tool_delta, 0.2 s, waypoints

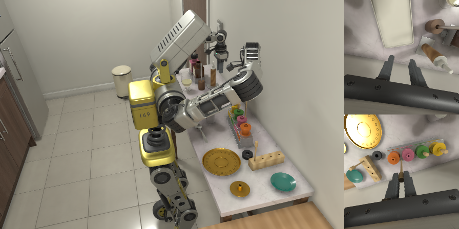R 292 658 1057, 0 100 0, -9 0 100, 12. L 234 752 1507, -1 100 -1, -18 0 98, 34. Base. Camera 923, -5 58 82, 100 8 0

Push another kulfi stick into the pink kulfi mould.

R504526500500500491488 L500499501500499499500 B500500500
